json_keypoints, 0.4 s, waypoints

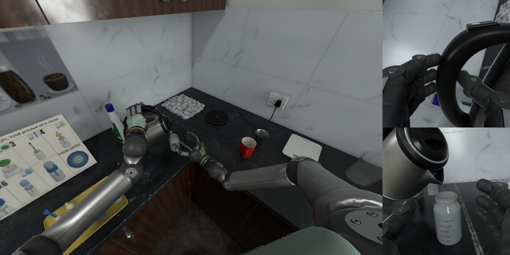R 653 -132 115, 86 49 12, 49 -87 0, 79, tips 0 -49 145, 23 48 147, 0 48 147, -23 48 147. L 731 42 299, 99 -11 -3, -7 -35 -93, 24, tips 0 23 145, 23 -15 146, 0 -19 146, -23 -18 146. Base. Head -17 42. Camera 137 -25 692, 71 -22 -67, -29 -96 0
{"right": {"points": [549.7, -190.3, 100.2, 628.9, -88.5, 115.0, 677.8, -175.0, 114.8], "thumb": [0.0, -49.1, 145.1], "index": [23.0, 47.8, 146.6], "middle": [0.0, 47.9, 146.7], "ring": [-23.0, 47.7, 146.7]}, "left": {"points": [611.8, 55.4, 302.6, 729.6, 34.0, 279.1, 732.4, 49.4, 319.9], "thumb": [0.0, 22.8, 144.7], "index": [23.0, -14.8, 146.2], "middle": [0.0, -18.6, 145.9], "ring": [-23.0, -18.2, 146.3]}, "base": [0.0, 0.0, 0.000], "head": [-0.295, 0.734]}

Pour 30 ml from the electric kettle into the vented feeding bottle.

{"right": {"points": [548.8, -190.1, 102.1, 627.9, -87.7, 115.7, 677.3, -175.2, 115.6], "thumb": [0.0, -49.6, 145.4], "index": [23.0, 47.6, 146.6], "ring": [-23.0, 47.1, 146.6]}, "left": {"points": [610.7, 53.4, 304.2, 729.0, 34.9, 287.5, 730.8, 44.6, 315.4], "thumb": [0.0, -11.9, 127.2], "index": [23.0, -3.5, 141.4], "middle": [0.0, -0.2, 138.8], "ring": [-23.0, -1.2, 140.0]}, "base": [-0.4, 0.3, 0.000], "head": [-0.293, 0.733]}
